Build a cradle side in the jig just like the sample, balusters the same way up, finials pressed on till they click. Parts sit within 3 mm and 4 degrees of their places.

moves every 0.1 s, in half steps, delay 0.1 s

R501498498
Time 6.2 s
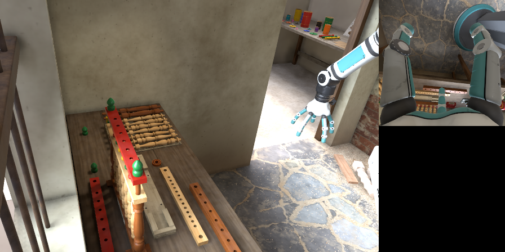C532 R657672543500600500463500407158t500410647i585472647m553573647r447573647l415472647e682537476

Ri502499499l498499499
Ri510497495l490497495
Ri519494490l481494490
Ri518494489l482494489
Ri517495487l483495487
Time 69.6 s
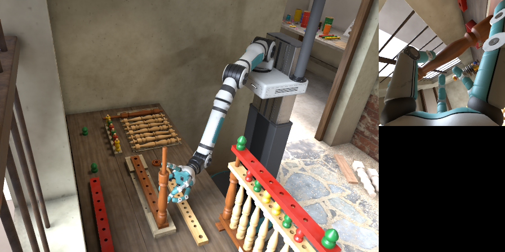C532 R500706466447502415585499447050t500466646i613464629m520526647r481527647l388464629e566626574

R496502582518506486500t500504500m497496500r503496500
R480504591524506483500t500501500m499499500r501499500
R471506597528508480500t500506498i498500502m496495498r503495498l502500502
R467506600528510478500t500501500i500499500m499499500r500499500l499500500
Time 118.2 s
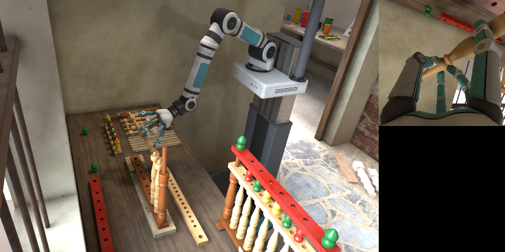C532 R466691544422541452520444420021t500481645i590471645m513513646r487514646l411471645e549573603

R522488437514480531500
R523490435514482531500
R526494433514482531500m500475486
R528496429511482532500
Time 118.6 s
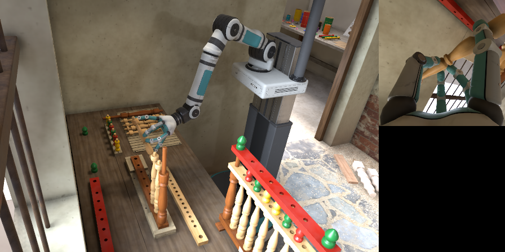C532 R470689530422529445543461418021t500481645i590471645m513513646r487514646l411471645e551578596

R529498427510484534500
R532502424510484534500
R536506422510486534500m499475486r501476486
R537510420508486535500
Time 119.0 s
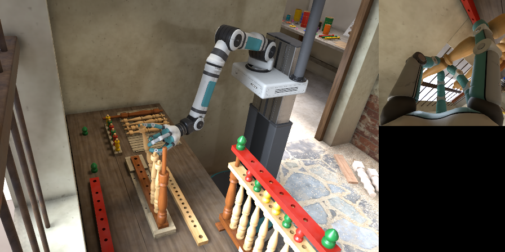C532 R476689512423515437560481422021t500481645i590471645m513513646r487514646l411471645e554587588

R530514425506488529500
R520518436504492524500m498476486
R504516460502496514500
R494514481
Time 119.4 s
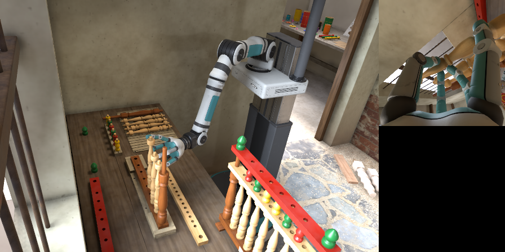C532 R481692497426502433567498426021t500481645i590471645m513513646r487514646l411471645e558601580

R494504495
Rm497476486r503476486
hold
hold
hold
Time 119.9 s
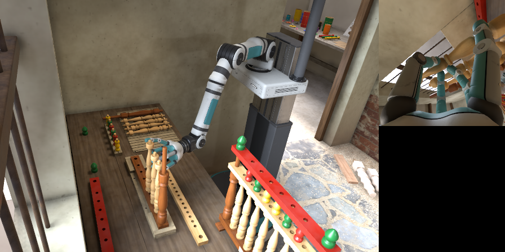C532 R480694495426502432568498426021t500481645i590471645m513513646r487514646l411471645e558605580

Rm496476486
hold
R500496504
Rm495476485r504476486
hold
hold
Rm494476485r505476485
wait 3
R504498502
R507500503m493476485r506476485
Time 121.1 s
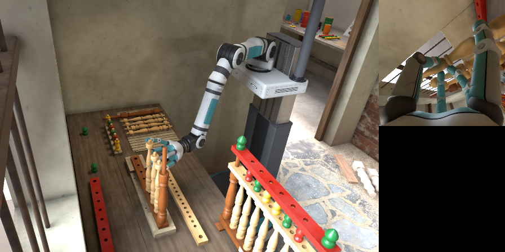C532 R480694495426502432568498426021t500481645i590471645m512513646r487514646l411471645e558605580

R509502504
R507502503
hold
Rr507476485
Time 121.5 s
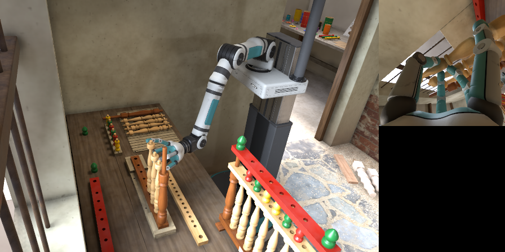C532 R481695495426502432568498426021t500481645i590471645m512514646r487514646l411471645e558605579

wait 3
Rm492476484r508476484
hold
hold
R503502504
R503506504
R501508503m492476484r509476484
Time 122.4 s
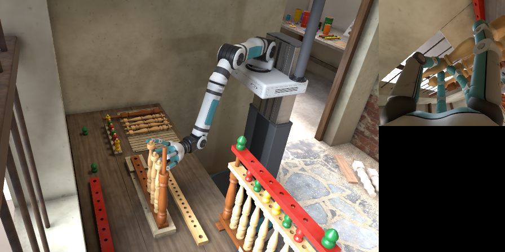C532 R481695495426502432568498426021t500481645i590471645m512514646r487514646l411471645e558606579

R501508503
R500508504
R501506503
R501502503
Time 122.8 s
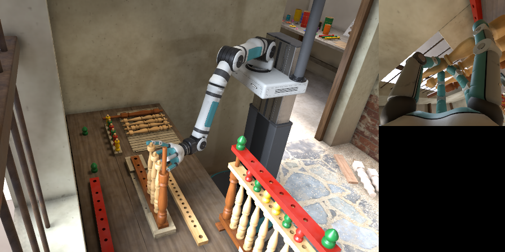C532 R481698495426502432568498426021t500482645i590471645m512514646r487514646l411471645e558608579

Rm491476483r510476483
R501498503
hold
hold
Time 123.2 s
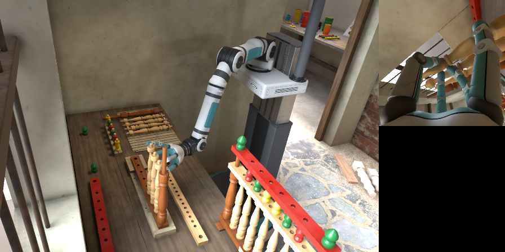C532 R481698495426502432568498426021t500482645i590471645m512514646r488514646l411471645e558609579

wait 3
Rt500532476m490476483r511476483
hold
hold
R500502504t500527482m492480487r508480487
R499506506t500523486i499500500m495483490r506483490
R499506506498500499500t500520488m496485492r504485491
R499504506t500515492m496490495r504490495
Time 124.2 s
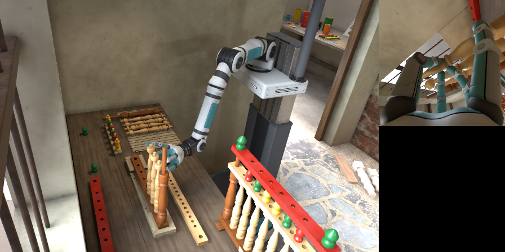C532 R481699496426502432568498426021t500481645i590471645m511514646r488514646l411471645e558610579

R500502504t500506497i501500500m499496498r501496498
Rt500500499m501500500r500501500
Rm501500500
Rt500500499m501500500r500500499
Rm501500500r499500500
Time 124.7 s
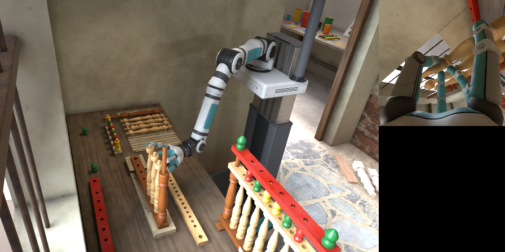C532 R481700496426502432568497426025t500479645i590471645m512515646r487516646l411471645e557611579

Rt500498500m502502500r498502500
Rt500492500i507498496m506508499r496506500l492498496
Rt500490501i512496492m506508500r496507501l485495491
Rt500494501i513496492m504506500l484495490
Ri513496491l486495490
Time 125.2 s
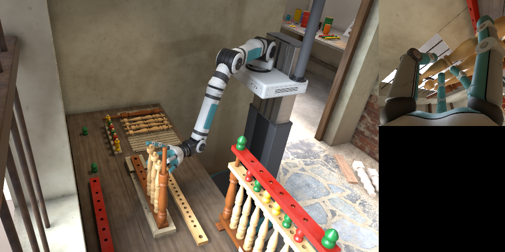C532 R481700496426502432568497426041t500471646i598468640m517522646r483522646l401468640e557611579

Ri511496491l491497493
Ri508497493r500501500l494498495
Rl496499497
hold
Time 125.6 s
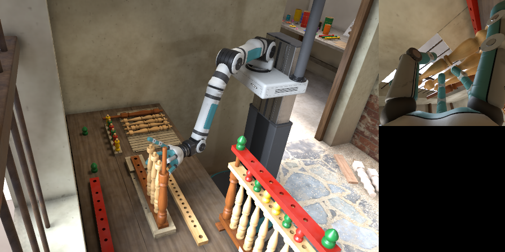C532 R481700496426502432568497426043t500470646i611464631m518524646r482524647l389464631e557611579

Rl499500499
hold
hold
Rl497499497
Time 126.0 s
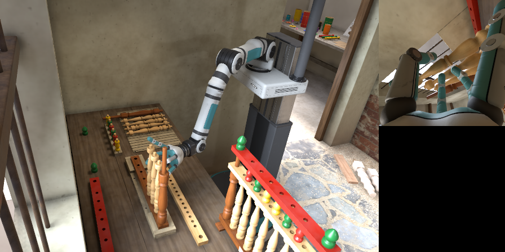C532 R481700496426502432568497426043t500470646i613463629m518524646r482524647l389464631e557611579

hold
R504496506l497499497
R508496511
R518496518
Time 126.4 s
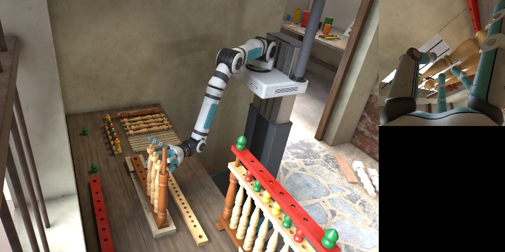C532 R481700496426502432568497426043t500470646i613463629m518524646r482524647l388464630e557610579

R527496527
R533496532
R534496534
R530496530
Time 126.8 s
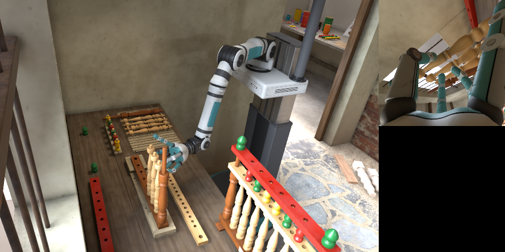C532 R487700502427502432568497427043t500470646i613463629m518524646r482524647l388464630e558607579

R521496521
R512498512
R505498507
hold
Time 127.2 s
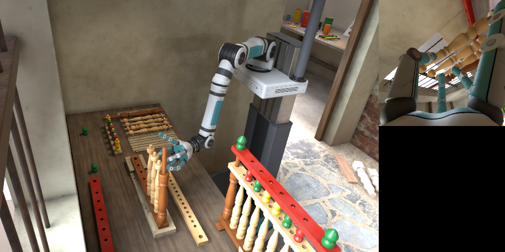C532 R491700505426502432568497426043t500470646i613463629m518524646r482524647l388464630e559604579

hold
hold
B498497500
B490488500
B480475500
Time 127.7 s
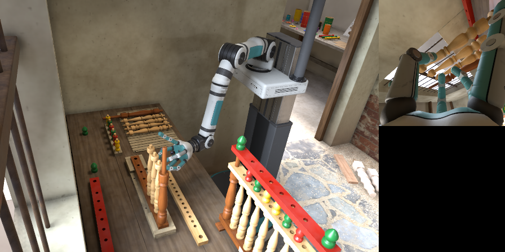C532 R491700506426502432568497426043t500470646i613463629m518524646r482524647l388464630e559604579

B473465500
B470461499
B472464499
B479473500
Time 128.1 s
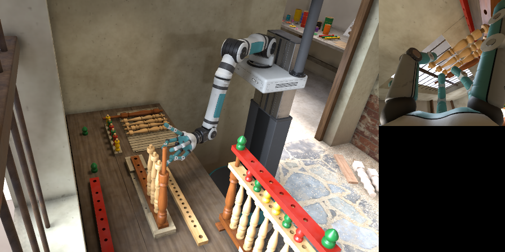C532 R496699525426501432568497426043t500470646i613463629m518524646r482524647l388464630e564603595

B489486500
hold
hold
hold
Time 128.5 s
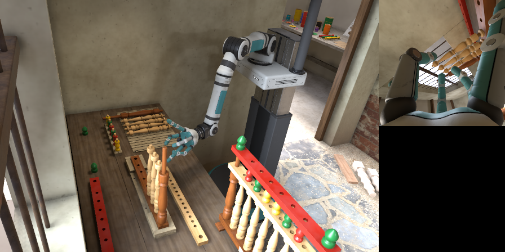C532 R498700531426502432568497426043t500470646i613463629m518524646r482524647l388464630e566604605

hold
hold
hold
hold
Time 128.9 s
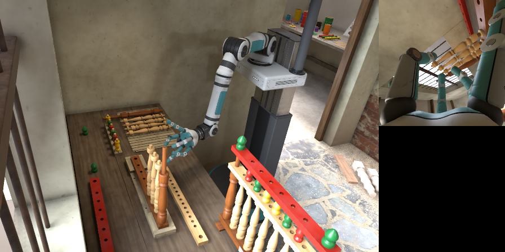C532 R498700531426502432568497426043t500470646i613463629m518524646r482524647l388464630e566604604

hold
R496500513502500496500t500501500m499499500r501498500l499500499
R489502528506502492500t500502499r502498499
R475506548512504484500t500508497i498501502m495494498r505493497l501500501
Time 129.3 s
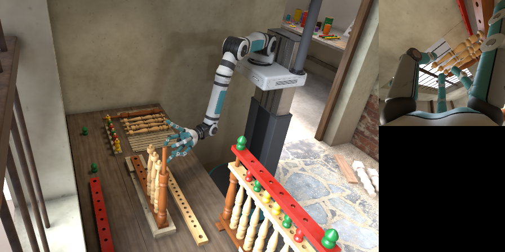C532 R497700533426504433567497426042t500471646i613463629m518523646r483523647l389464631e566603605

R465512563519504476500t500502500i500501500m499499500r501500500l498499498
R460514574520506472500t500504499i499500501m497497499r503497499l499499499
R458512577521506470500t500497502i501500499m501502501r498503501l498499498
R455512578520506468500
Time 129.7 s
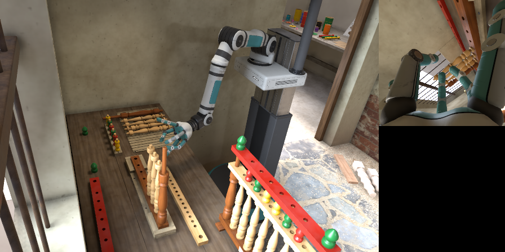C532 R489704546426525437564495423033t500475645i612464630m515520645r486520645l389464631e561594611

R455510578520508468500r498502501
R457510575522508468500i502499498
R460510574521506470500
R461512572521506470500
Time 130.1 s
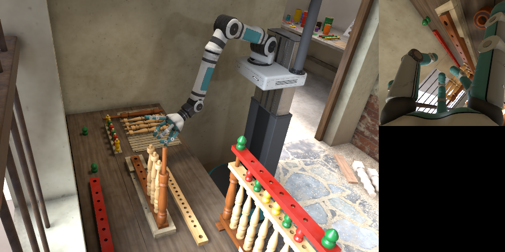C532 R480708563433551447558493419039t500472647i611464631m516522646r484522646l388463630e555583622

R461514570522508468500i501500499
R464514569524508469500
R469516569525506472500
R470516570527506473500i502499498
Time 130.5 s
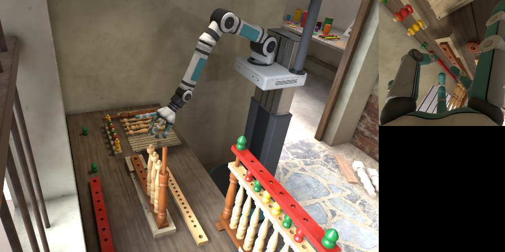C532 R472712578444573460552494415039t500472647i611464631m516522646r484522646l388463630e551578631

R474518567526508475500
R480516555521506479500i502499498
R484512546519506485500
R483508543518506486500
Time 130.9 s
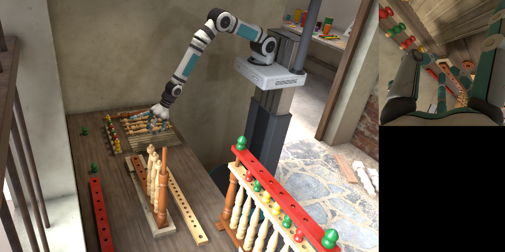C532 R468717591457587476548500412039t500472647i613463629m516522646r484522646l388463630e548579635

R483512549522506486500
R483518558527508482500
R482518565529510481500
R483518563531510482500
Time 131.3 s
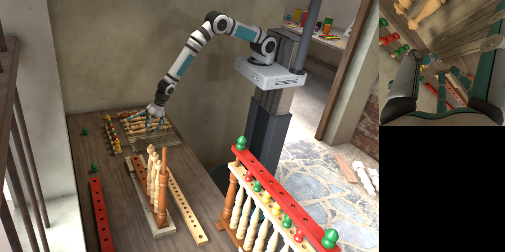C532 R464720603467594494544509411039t500472647i613463629m516522646r484522646l388463630e545583637

R484518561533510483500
R484518561532510484500
R486516556530510488500
R488514548528510489500
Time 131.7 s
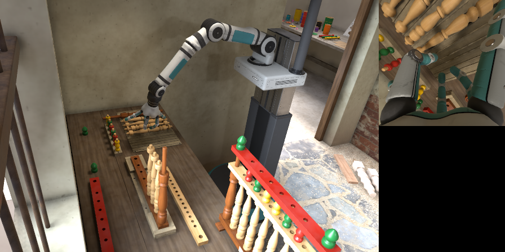C532 R461724616480596518539525411039t500472647i613463629m516522646r484522646l388463630e541593638

R491510533521508493500
R494506522514506498500
R498500513509502500500
hold
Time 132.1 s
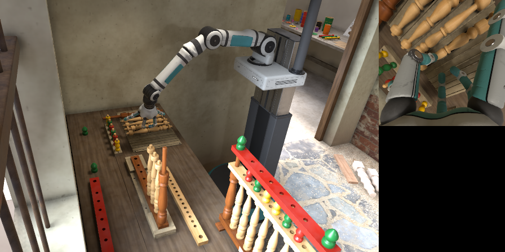C532 R459727623486593533536535414039t500472647i613463629m516522646r484522646l388463630e539602637

R501498503500500500500
hold
hold
R502498501
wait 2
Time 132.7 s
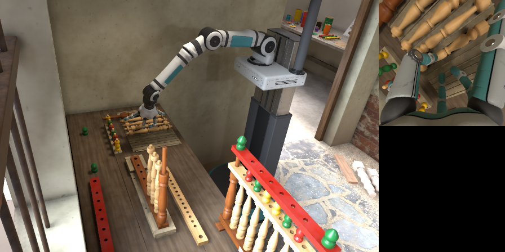C532 R459727623486593533536536414039t500472647i613463629m516522646r484522646l388463630e539603637

R501500503
R499510506
R497522510
R496538513
R495548515
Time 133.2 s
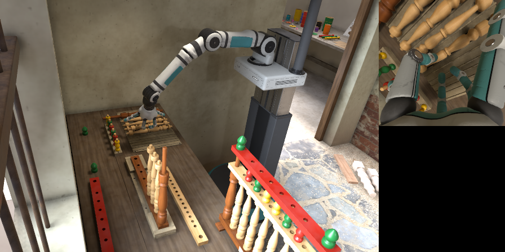C532 R459729624486593533536536414039t500472647i613463629m516522646r484522646l388463630e538606637

R494548517
R494542517
R496530513
R498516508
